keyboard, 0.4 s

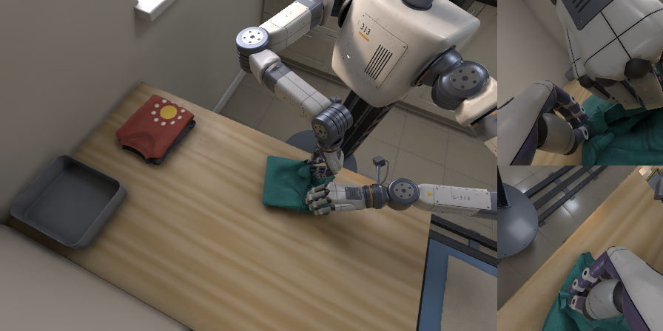R 255 702 378, -36 92 11, 89 38 -26, 0, tips 14 35 126, 22 49 125, 3 49 126, -12 47 122, -28 49 109. L 237 703 259, -53 85 2, 85 53 -3, 1, tips 17 -43 122, 21 -59 125, 4 -58 125, -13 -52 122, -28 -54 109. Base. Camera 1551, 6 89 46, 100 -7 0

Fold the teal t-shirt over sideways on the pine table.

R> d10 f5 s2 L> d10 f6 s1 x1
